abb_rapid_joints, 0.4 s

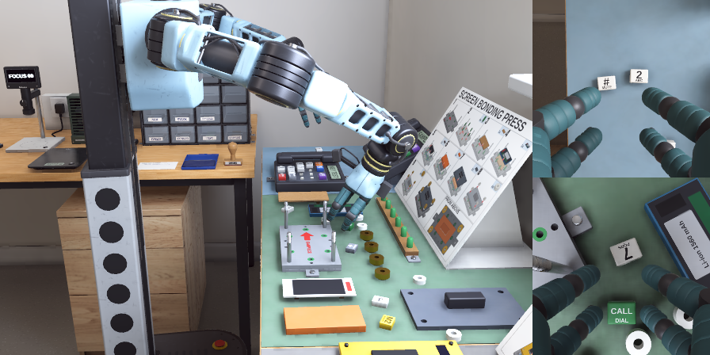R joints 80 54 -109 84 113 -76 -33, 410 -268 27, -39 27 -88, 57 82 0, 31, tips 19 -24 131, 19 23 131, -19 23 131, -19 -23 131. L joints 96 76 -112 121 -110 62 -47, 459 298 111, 30 -4 -95, -13 -99 0, 30, tips 19 23 131, 19 -23 131, -19 -24 131, -19 23 131. Torso joints 714. Base. Camera 110 -1344 501, 12 94 -33, 99 -13 -2
T_ROB_R: MoveAbsJ [80.2,54.4,-108.7,83.9,112.8,-76.5,-33.4], vmax, fine, tool0;
T_ROB_R: g_MoveTo 30.5;
T_ROB_R: Set_thumb [18.6,-23.5,131.4];
T_ROB_R: Set_index [18.6,23.2,131.0];
T_ROB_R: Set_middle [-18.6,23.4,130.9];
T_ROB_R: Set_ring [-18.6,-23.2,130.6];
T_ROB_L: MoveAbsJ [96.3,75.8,-112.2,120.6,-109.7,61.7,-47.1], vmax, fine, tool0;
T_ROB_L: g_MoveTo 30.3;
T_ROB_L: Set_thumb [18.6,23.3,131.2];
T_ROB_L: Set_index [18.6,-23.3,131.2];
T_ROB_L: Set_middle [-18.6,-23.6,131.0];
T_ROB_L: Set_ring [-18.6,23.3,130.8];
Set_torso [714.2];
Set_base [0.0,0.0,0.0];

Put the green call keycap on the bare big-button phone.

T_ROB_R: MoveAbsJ [79.6,54.0,-108.7,83.3,112.6,-75.9,-33.7], vmax, fine, tool0;
T_ROB_R: g_MoveTo 24.9;
T_ROB_R: Set_thumb [18.6,-18.5,130.4];
T_ROB_R: Set_index [18.6,18.2,131.0];
T_ROB_R: Set_middle [-18.6,19.2,130.8];
T_ROB_R: Set_ring [-18.6,-19.4,130.6];
T_ROB_L: MoveAbsJ [96.3,75.7,-112.2,120.5,-109.7,61.7,-47.1], vmax, fine, tool0;
T_ROB_L: g_MoveTo 30.8;
T_ROB_L: Set_thumb [18.6,22.6,131.2];
T_ROB_L: Set_index [18.6,-23.6,131.2];
T_ROB_L: Set_middle [-18.6,-23.7,130.9];
T_ROB_L: Set_ring [-18.6,23.5,130.6];
